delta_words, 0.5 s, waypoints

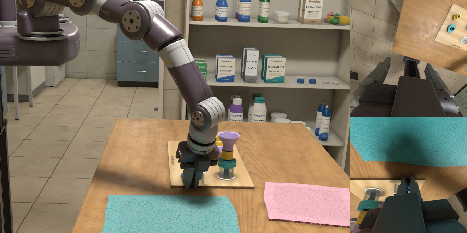R 56 517 1202, -13 92 36, -94 -1 -33, 12. L -81 201 1738, 0 100 0, 16 0 -99, 94. Base. Camera 538, 1 27 96, 100 -3 0

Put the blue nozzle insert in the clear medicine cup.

R up 32 tipnear 1 ccw 1 tipright 1 close 3 L right 0 B500500500
